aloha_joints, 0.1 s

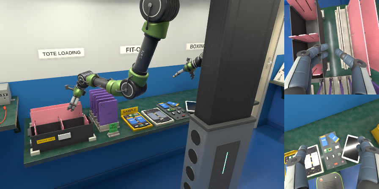R joints 15 -6 117 48 -79 73, 556 -242 1118, 65 -4 -76, -13 -99 -5, 126, tips 0 -75 146, 12 74 147, -12 74 147. L joints 33 13 79 5 -49 129, 535 571 988, -4 47 -88, 99 -8 -9, 17, tips 0 18 146, 12 -17 147, -12 -17 147. Torso joints 831. Base. Camera -674 594 1542, 86 -35 -37, -37 -93 3
[0.569, 0.224, 1.386, 0.090, -0.858, 2.259, 0.13, 0.000, 0.018, 0.146, 0.012, -0.017, 0.147, -0.012, -0.017, 0.147, 0.254, -0.108, 2.048, 0.840, -1.385, 1.278, 1.00, 0.000, -0.075, 0.146, 0.012, 0.074, 0.147, -0.012, 0.074, 0.147, 0.831, 0.000, 0.000, 0.000]

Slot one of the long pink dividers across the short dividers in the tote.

[0.535, 0.310, 1.262, -0.118, -0.815, 2.564, 0.13, 0.000, 0.017, 0.146, 0.012, -0.016, 0.147, -0.012, -0.016, 0.147, 0.254, -0.108, 2.048, 0.840, -1.385, 1.278, 1.00, 0.000, -0.075, 0.146, 0.012, 0.074, 0.147, -0.012, 0.074, 0.147, 0.831, 0.000, 0.000, -0.001]
